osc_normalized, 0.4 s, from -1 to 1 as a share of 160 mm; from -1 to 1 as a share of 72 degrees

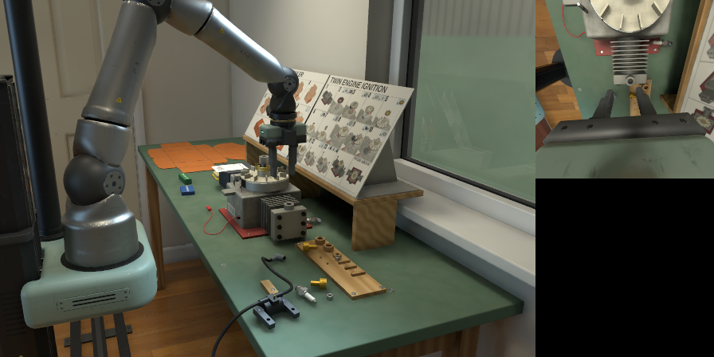R 493 121 197, 0 0 -100, 100 7 0, 40. Base. Camera 42 -991 539, 33 90 -29, 94 -35 0

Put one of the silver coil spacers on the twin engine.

[-0.029, -0.605, -0.226, -0.002, 0.001, 0.054, 0.26, 0.000, 0.000, 0.000]
